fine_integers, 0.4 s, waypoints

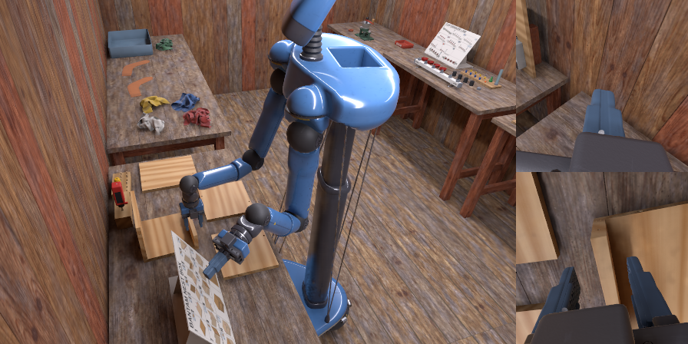R 483 34 123, 0 0 -100, 97 25 0, 50. L 397 559 447, 67 69 -27, 72 -70 0, 0. Base. Camera 343 1250 1300, -9 -80 -60, -99 10 2
48317,3380,12296,19271,24798,-44,4994,39690,55910,44652,-20134,-8495,-15288,0,0,0,0

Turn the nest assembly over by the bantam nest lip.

48492,3320,6023,19217,24890,-2,4994,39724,55924,44181,-20153,-8499,-15268,0,10,7,0
